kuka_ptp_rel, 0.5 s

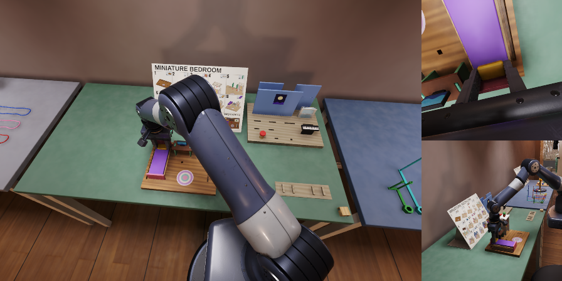R joints -46 65 60 0 56 46, 460 415 69, -1 0 -100, 0 100 0, 41. Torso joints 573. Base. Head 5 55. Camera 13 162 787, 57 5 -82, 10 -100 0

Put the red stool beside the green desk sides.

PTP_REL {A1 -0.02, A2 -0.05, A3 0.00, A4 -0.09, A5 0.07, A6 0.05}
GRIP(55.9)
